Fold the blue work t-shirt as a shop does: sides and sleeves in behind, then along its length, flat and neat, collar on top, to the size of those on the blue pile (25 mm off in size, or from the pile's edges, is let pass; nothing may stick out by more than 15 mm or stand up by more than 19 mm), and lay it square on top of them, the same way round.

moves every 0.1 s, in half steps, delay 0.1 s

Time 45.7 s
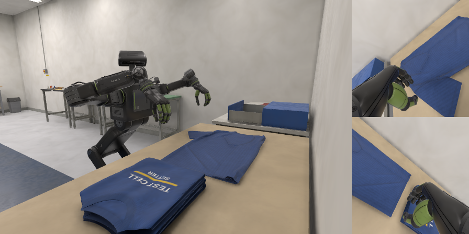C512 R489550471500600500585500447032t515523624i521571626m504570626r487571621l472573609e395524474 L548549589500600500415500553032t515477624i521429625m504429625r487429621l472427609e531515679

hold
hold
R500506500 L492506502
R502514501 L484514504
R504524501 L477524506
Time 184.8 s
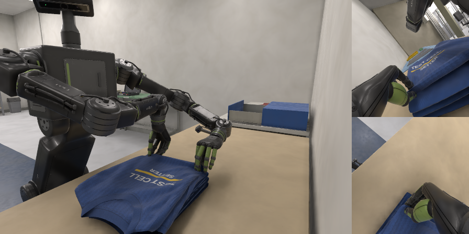C512 R481584451470583453544556570000t516536624i521550626m504550626r487547622l473549609e455530388 L528583418470582452543557570003t515467625i520449626m509449627r487452622l472451609e509535509

R506502507 L506508509
R503502505 L504508507
L501506506
L501506504
hold
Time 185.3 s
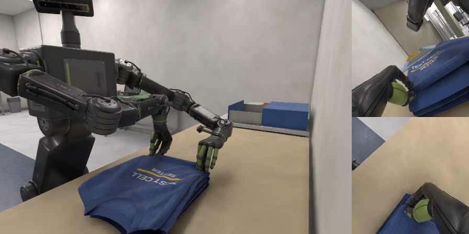C512 R482584452470583452544556570000t516536624i521550626m504550626r487547622l473549609e455530389 L529583419470582452543557570003t515466625i520449626m509448627r487452622l472451609e509535509

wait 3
R498496500 L499504502
R498494499501500498500 L499500502
R498490499 L498494500503500497500
R498488499504500499500 L498490500
R498486500504500499500 L498486500
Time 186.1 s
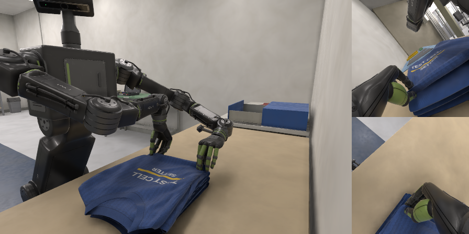C512 R483583452471583453544555571000t516536624i521550626m504550626r487547622l473549609e455530389 L529583420470583452544556570003t515467625i520449626m509449627r487452622l472451609e509535510

R498486500503500497500 L498484500504500499500
R500486500505500497500 L499484502505500497500
R500486502507500496500 L501486504505500497500
R503488505507500494500 L503490505503500497500
R506492509505500495500 L506492507503500497500
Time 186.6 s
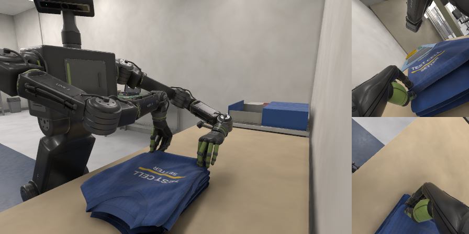C512 R483580453473586457545551573000t516536624i521550626m504550626r487547622l473549609e455529386 L530580421472585455545553572002t515466625i520449626m509449627r487452622l472451609e510532512

R504494509503500497500 L504494507503500497500
R502496508504500499500 L501496506
L501496504502500500500
hold
hold
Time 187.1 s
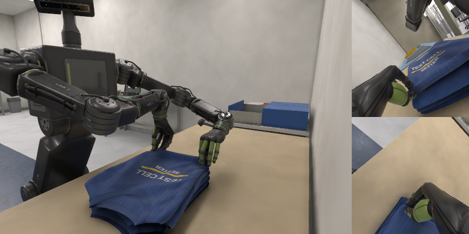C512 R485579455475588460546547575000t516536624i521550626m504550626r487547622l473549609e455529386 L531579422474586457546550573002t515466625i520449626m509449627r487452622l472451609e510530512

hold
hold
L496498499
L495498497
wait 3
R498498500 L498498500
R500500502501500498500 L499500502
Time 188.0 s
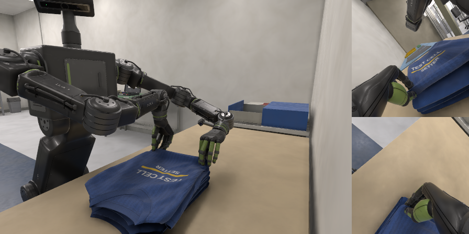C512 R485579455475588460546547575000t516536624i521550626m504550626r487547622l473549609e455529387 L531579422474587457546550574002t515466625i520449626m509449627r487452622l472451609e510530512

R501502504503500497500 L501500504502500500500
R501502504 L503500505
R503504505504500499500 L503502505501500498500
R504506507503500497500 L504504507501500498500
R504504507503500497500 L504504507503500497500
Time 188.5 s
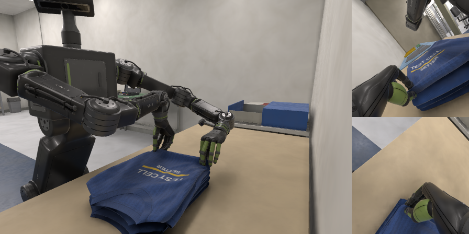C512 R486581456477590462547544576000t516536624i521550626m504550626r487547622l473549609e455530387 L533580424474587459546549574002t515467625i520449626m509449627r487452622l472451609e510530512

R501502506503500497500 L501502506
R501502504 L501500504502500500500
R500502502 L501500504
R499500502
hold
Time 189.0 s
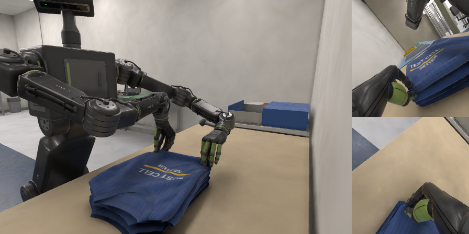C512 R487582458478590464548543577000t516536624i521550626m504551626r487547622l473549609e454531388 L533581425475588460546547575003t515467625i520449626m509449627r487452622l472451609e511530512

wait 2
Rt503532485i497480490 Lt504465485i499520491
Rt502522491i498489495m501496496r500506500l498506501 Lt502475490i500511495m496506496r500495500l499494501
Rt500502498i500507500m500511500r499515501l498514501 Lt500496498i501493500m496493499r500487500l498485501
Rt499487500i500518500m500515499r500522500l499520500 Lt500510499i500483500m497484499r500482500l500479500
Rt500484501i500518500m500519500r500516500l501518499 Lt500513500i499482500m498486499r500482500
Rt500485501i500516499m500513499r501508499l501510499 Lt500514500i499484499m499485499r501489500
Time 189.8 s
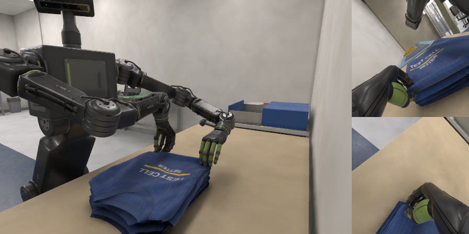C512 R487582458478590464548543577023t515528624i521565626m504565626r487567622l471568610e454531388 L534581425475588460546547575023t515473624i521435626m505435626r487434622l471431610e511530512

Rt500494501i500507500m500506500r501505499l501506499 Lt500506500i500493499m499492499r501494500l501495499
Rt500499500i500502500 Lt500501500i500499500m500497500
hold
Li500501500l500499500
Lt500499500
R499496502502500500500 L499494502
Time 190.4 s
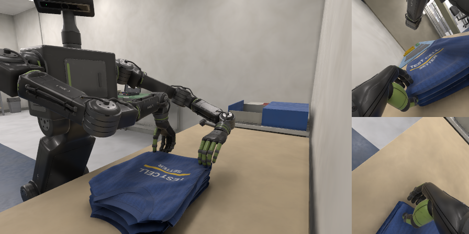C512 R487582458478590464548543577034t515522624i521571625m504572625r488572621l472574609e454531388 L533581425475588460546547575034t515478624i521429625m504429625r488428622l472426609e511530512

R501494504 L499492504
R501492504 L501492506
R501492504501500498500 L501492506
R501492506 L501492506
R501494504 L501492504
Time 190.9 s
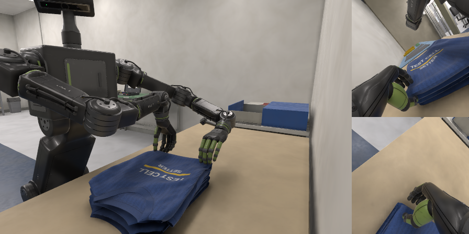C512 R488580459478591465548541578034t515522624i521571625m504572625r488572621l472574609e455530388 L534580426475588460546547575034t515478624i521429625m504429625r488428622l472426609e511529513

R499494502
hold
hold
hold
R498486499504500499500t500489500i500511500m500511500r500511500l500510500 L497486503t500512500i500488500m500488500r500489500l500488500
R498472499505500497500t500487500i500513500m500513500r500513500l500513500 L499474504t500513500i500487500m500487500l501489500
